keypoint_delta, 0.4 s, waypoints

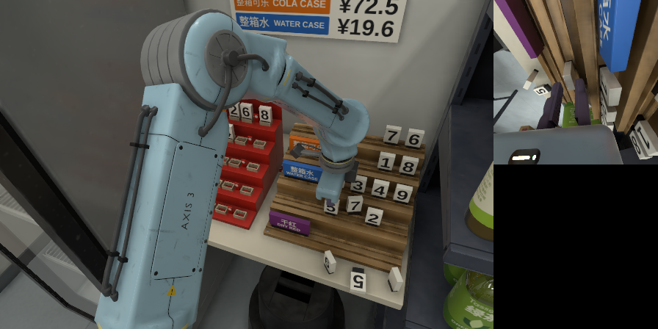R 134 563 483, 1 100 0, 40 0 91, 20. Base. Camera 678, -7 69 72, 99 11 0

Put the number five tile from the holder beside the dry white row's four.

R499522496504500512494500488 B500500500
